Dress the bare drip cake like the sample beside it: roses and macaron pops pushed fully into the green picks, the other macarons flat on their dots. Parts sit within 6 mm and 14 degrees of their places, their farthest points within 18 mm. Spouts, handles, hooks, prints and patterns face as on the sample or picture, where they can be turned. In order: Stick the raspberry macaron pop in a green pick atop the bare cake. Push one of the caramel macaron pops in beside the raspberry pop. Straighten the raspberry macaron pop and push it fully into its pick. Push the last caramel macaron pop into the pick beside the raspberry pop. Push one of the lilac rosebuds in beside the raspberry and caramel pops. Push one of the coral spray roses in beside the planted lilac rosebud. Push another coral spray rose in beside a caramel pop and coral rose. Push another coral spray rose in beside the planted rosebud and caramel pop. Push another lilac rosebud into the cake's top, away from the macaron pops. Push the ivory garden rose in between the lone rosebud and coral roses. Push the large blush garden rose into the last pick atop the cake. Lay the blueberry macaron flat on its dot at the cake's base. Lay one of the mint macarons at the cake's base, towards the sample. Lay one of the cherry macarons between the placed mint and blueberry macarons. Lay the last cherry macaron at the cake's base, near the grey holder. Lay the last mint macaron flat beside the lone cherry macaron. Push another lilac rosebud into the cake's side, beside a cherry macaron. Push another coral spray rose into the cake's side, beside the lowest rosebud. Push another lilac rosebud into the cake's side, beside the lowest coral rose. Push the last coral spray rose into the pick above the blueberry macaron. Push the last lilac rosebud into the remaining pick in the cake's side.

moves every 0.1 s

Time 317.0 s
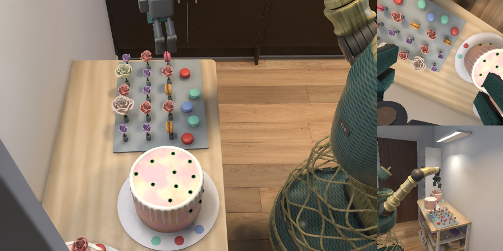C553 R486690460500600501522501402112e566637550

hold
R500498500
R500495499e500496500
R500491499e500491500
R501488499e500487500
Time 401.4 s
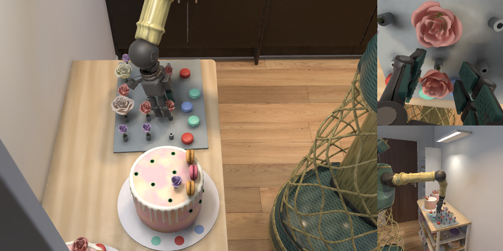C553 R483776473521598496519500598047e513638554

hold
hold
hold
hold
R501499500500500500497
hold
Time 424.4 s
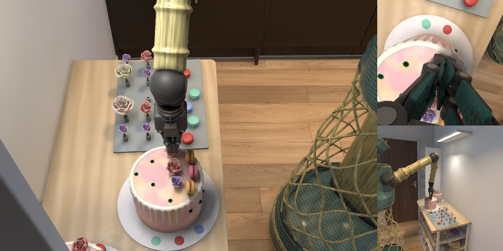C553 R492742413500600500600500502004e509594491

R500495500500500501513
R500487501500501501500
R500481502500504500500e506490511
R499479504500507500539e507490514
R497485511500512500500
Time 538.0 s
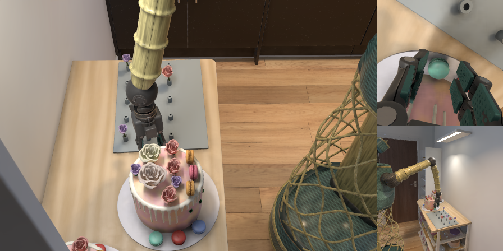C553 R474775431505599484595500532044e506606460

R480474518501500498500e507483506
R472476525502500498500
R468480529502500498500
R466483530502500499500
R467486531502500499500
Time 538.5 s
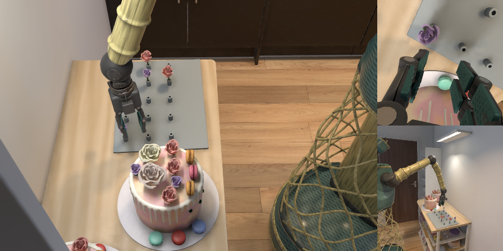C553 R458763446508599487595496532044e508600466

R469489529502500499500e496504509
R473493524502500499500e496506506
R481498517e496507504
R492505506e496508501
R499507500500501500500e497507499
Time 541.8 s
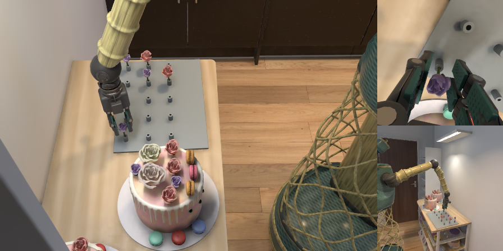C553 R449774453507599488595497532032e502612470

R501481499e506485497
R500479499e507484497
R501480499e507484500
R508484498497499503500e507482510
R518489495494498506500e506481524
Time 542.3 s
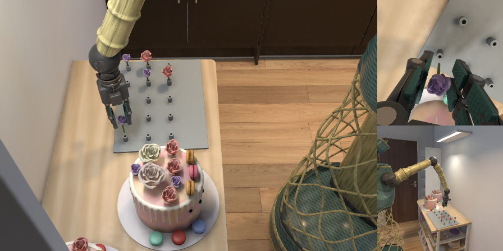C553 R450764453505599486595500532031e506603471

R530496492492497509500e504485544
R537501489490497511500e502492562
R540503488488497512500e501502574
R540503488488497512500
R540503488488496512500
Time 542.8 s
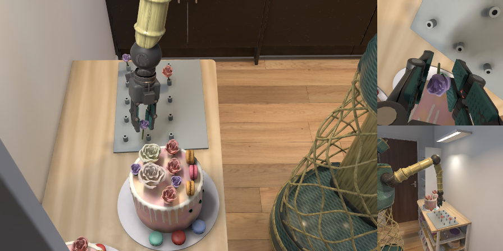C553 R469765448487594468590525535031e507601503

R540502488488496513500
R540502488487497513500e506542578
R540502489487497512500e508550572
R540503489487496512500e511557569
R541503489488496513500e514563564
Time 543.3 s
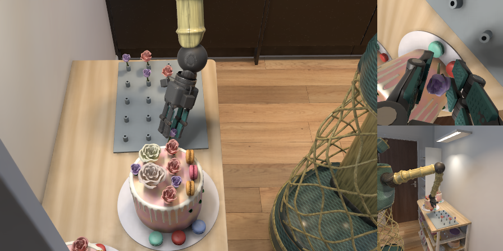C553 R491766441469579447579552533031e510623542

R542504490488497513500e515564554
R541504491487497513500e508551530
R539504490488496512500e499536507
R534505488489496511500e490527488
R521507489492498508500e487519482
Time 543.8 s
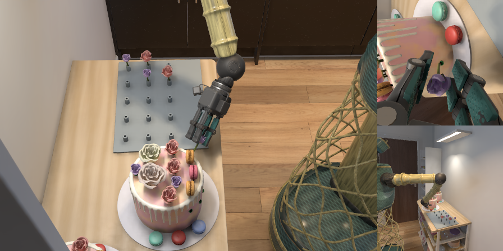C553 R512768435457557430562575523031e511646552

R507508491e489510484
R499506494499499500500e495505492
hold
hold
hold
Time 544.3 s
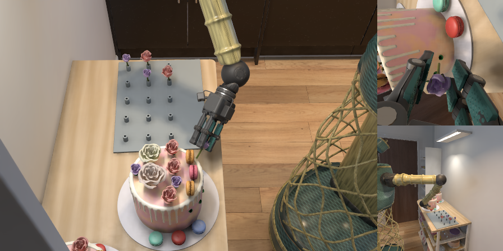C553 R514771433457554428560577521031e508649548

hold
R498505493501502501500
R496509487502504501500
R494511486
R494509489501501500500
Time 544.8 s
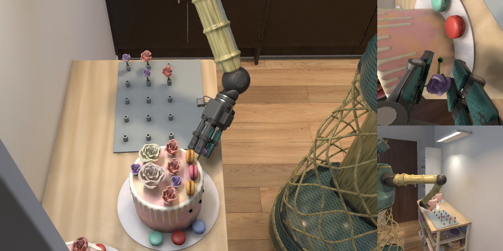C553 R512774428454554430560577521031e504651539

R494506493
R495505494
R497504494
R497503495
Re500502500
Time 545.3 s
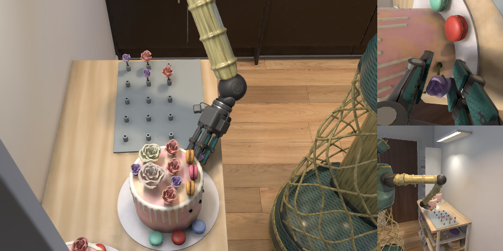C553 R509777425454555430560577521032e501652533

hold
hold
hold
R501500499500500500505
hold
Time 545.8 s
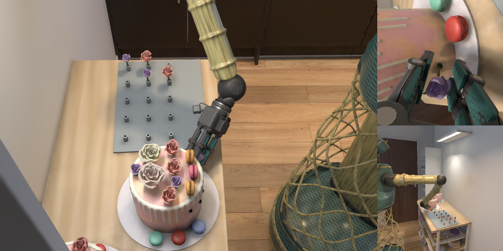C553 R509777425454555430560577521032e501652533

R500500500
hold
R501499501
R506493506502501501500
R512488511503503501500
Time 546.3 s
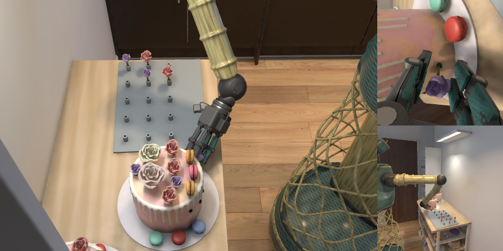C553 R510776426453555431560577521036e502651534

R516485508503504501500
R516487503503504501500e499496495
R510492499503503501500e498499493
R504498499e498499495
Re500501500
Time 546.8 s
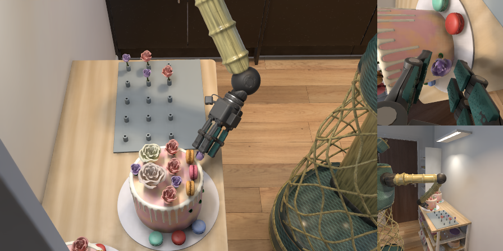C553 R516771428448558437560577522036e501648533

R500499500500500500471
hold
hold
hold
hold
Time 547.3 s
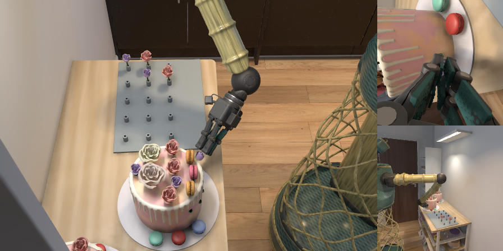C553 R516771428448558437560577522005e502648533

R501500500
R500501499
R496505494
R492509489
R489511486
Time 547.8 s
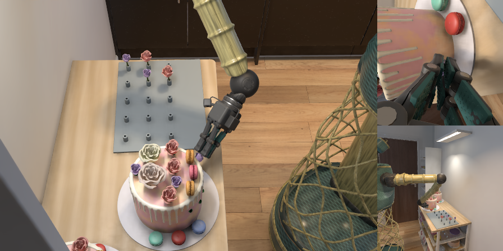C553 R514773426448558437560577522004e500649530

R488512485
R490510488
R493507491
hold
hold
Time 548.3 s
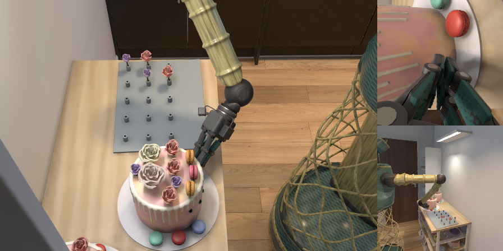C553 R511777422448558437560577522003e498651523

R498502497
hold
hold
hold
R502496502500500500513
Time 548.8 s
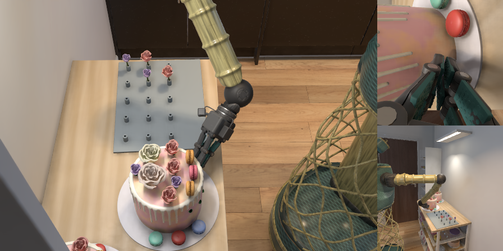C553 R511777422448558437560577522003e498651523

R505492508500500499540e506498516
R505490517500502497540e509493525
R501490526502503495531e512484531
R494491534504505492500e517478537
R488492539505508489500e523477546
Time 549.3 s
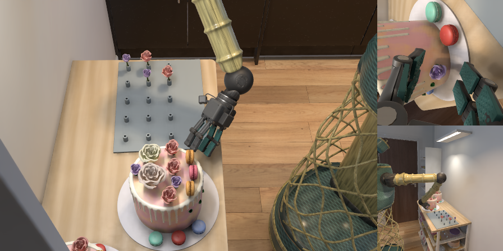C553 R511773431449562440565573521054e503645537

R488493539505508488500e525478544
R490494536504507489500e522476534
R490494533504507489500e518473522
R489495532505507489500e511463504
R489494533505507489500e504450484
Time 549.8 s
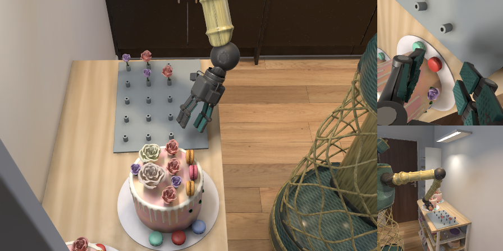C553 R505769451456576452581557516054e514630553

R488494536505508489500e504449479
R486493541506509488500e508450483
R485492547507510486500e511450482
R484491550508510485500e510451477
R483491550508510485500e508454472
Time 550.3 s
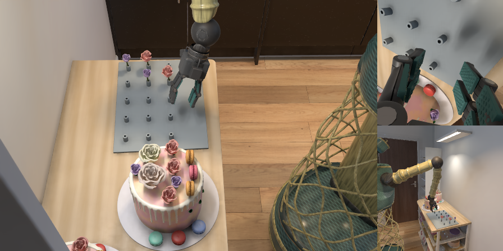C553 R497765477471590468594532505054e520605546

R482491550507510485500e505459466
R483491551507510485500e502464462
R483491552508510485500e498471458
R484491552508510485500
R485492547507509486500
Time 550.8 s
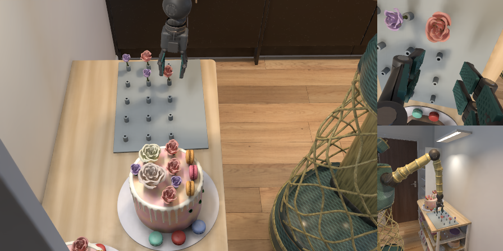C553 R488760504492598482599506489054e521588529

R486494542507509487500
R491502527505506492500
R496509510502502497500
R499508503
R501503500501500500500
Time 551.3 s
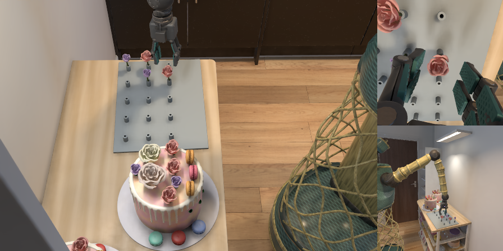C553 R484761517504599488598494480054e517590521

hold
hold
hold
hold
R501506501500500502500
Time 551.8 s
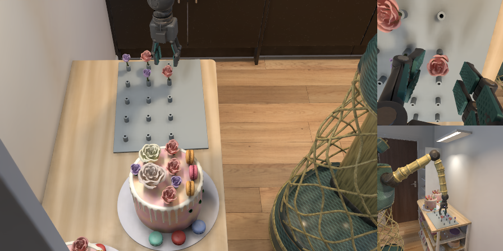C553 R484761516503599489598494480054e517590520

R502514502500500504500
R503523501500500504500
R502528500500500503500
R501523499
R500514498500501501500
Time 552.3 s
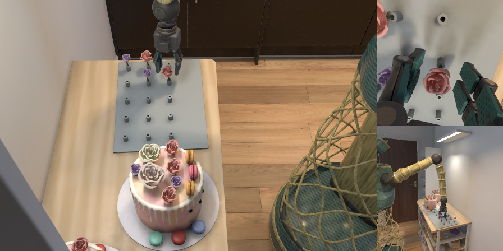C553 R484773517498599489598499480054e513600526

R501505498
hold
R501499500
R500500500500500500491
hold
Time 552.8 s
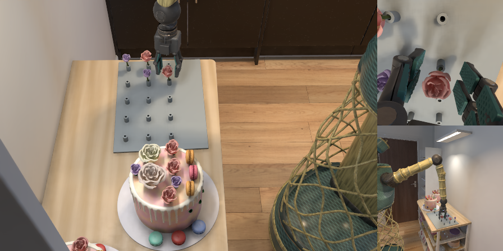C553 R484775516498599489598500479054e513601527

hold
hold
hold
hold
R501499500500500500497
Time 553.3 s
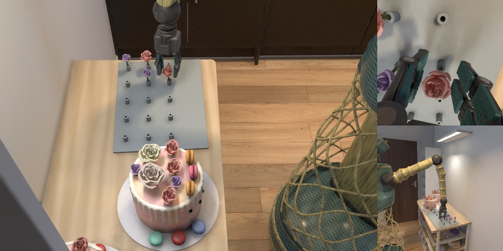C553 R484775516498599489598500479045e513601527

R501500500
R500500499
hold
hold
hold
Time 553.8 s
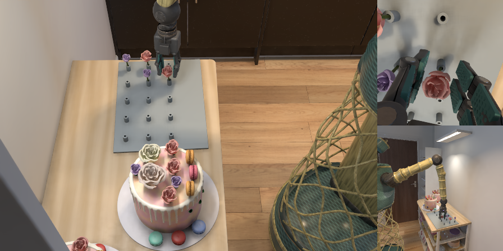C553 R484775516498599489598500479043e513601527

R501495500
R501489500
R500483499
R500481498
R501480499
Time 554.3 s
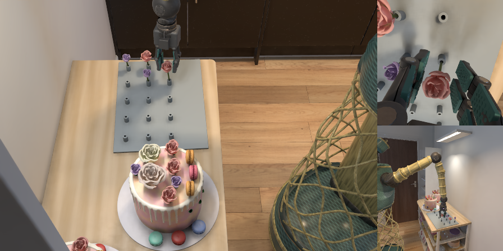C553 R484768516497599489598500479043e515596526

R502480497500499500500e508481491
R505483489499499503500
R510488478498499506500
R517495466497499509500
R521500457495499511500
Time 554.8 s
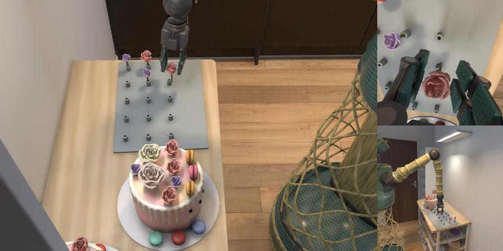C553 R490762505487598485598510481043e520589528

R523501453494498512500
R523501452495498512500
R524501452495498513500e500528533
R524502451494498513500
R524502452494498513500
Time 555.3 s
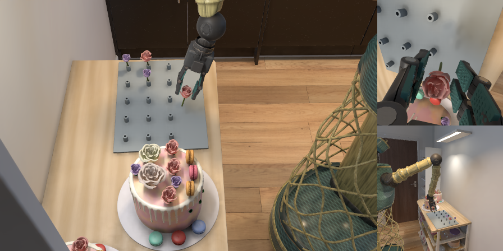C553 R503763479466591475594530483043e521601544

R523502454494498513500e489547522
R520501459494499511500e490547518
R517500464495499509500e492547517
R516500468496499509500e492548514
R515501470496499509500e487542499
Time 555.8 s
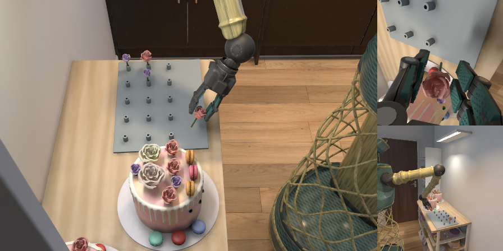C553 R512763460451581468587545482043e515625551

R514502471496499508500e479526475
R515502469496498508500e472515453
R516502467496498509500e469513436
R518502465496498509500e471518432
R519502462496498510500e475529438
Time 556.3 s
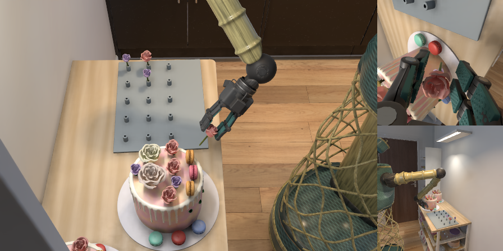C553 R521764442440570461580558481043e500635524

R520501460495499510500e481540442
R520502459495499511500e484543440
R519503459496498511500e488540441
R516504463496498510500e493536447
R506505476e497521469
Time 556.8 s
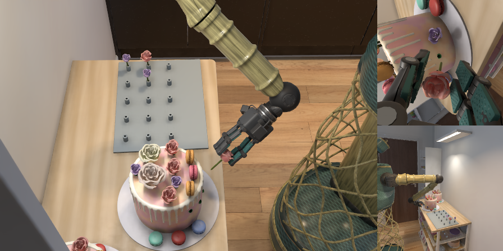C553 R531766419429553454567571478043e493656493

R496506490
R494503498
R497501500
R500500499
hold
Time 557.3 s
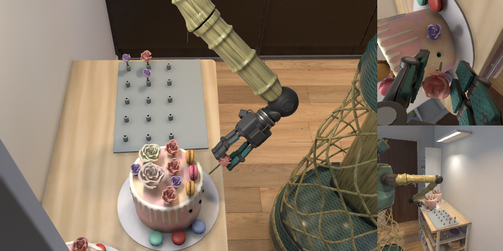C553 R530768418429553453567571477043e493657490

hold
hold
R500500501500500501500
hold
hold
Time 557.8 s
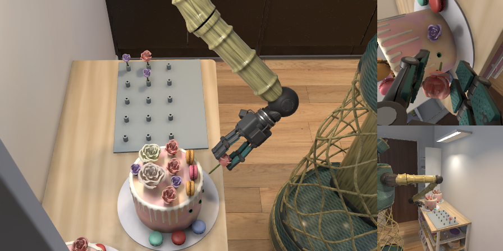C553 R530768418428552453566571477043e493658490

R499501500
R493504498499501502500
R487508495498502505500
R487509494
R489508494
